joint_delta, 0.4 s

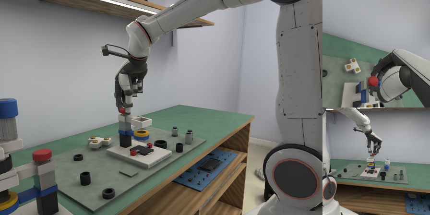R joints -12 2 103 -32 48 21, 643 93 177, 0 1 -100, 98 -19 -1, 26, tips 21 42 176, 34 91 178, 8 88 176, -14 61 79, -31 60 72. Torso joints 328. Base. Camera -117 462 359, 80 -56 -21, -57 -82 1

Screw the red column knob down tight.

R421568420244758851485t502508498i499495498m500498499r500500500l501500500
